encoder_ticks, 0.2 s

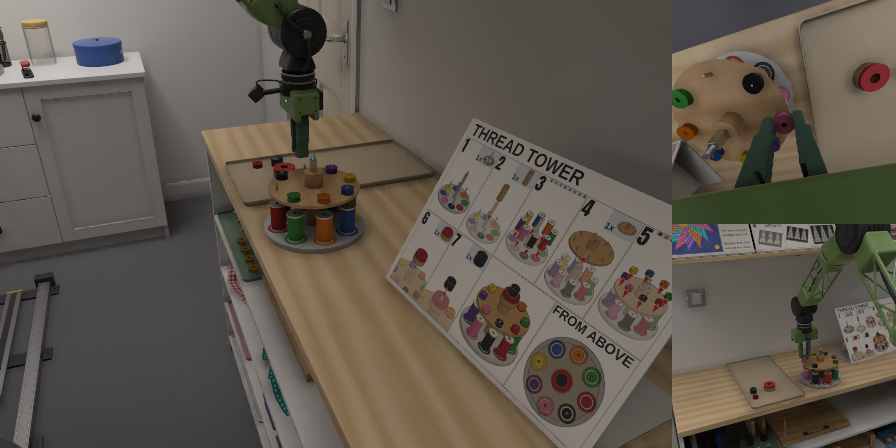R joints -1 39 98 0 44 3, 878 8 945, 0 0 -100, 4 100 0, 24. Torso joints 597. Base. Camera 535 -995 1369, 34 81 -48, 92 -39 0
2042,2489,3158,2051,2549,2080,24,597,0,0,2048

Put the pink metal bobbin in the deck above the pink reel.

2049,2492,3152,2048,2550,2076,0,597,0,0,2048
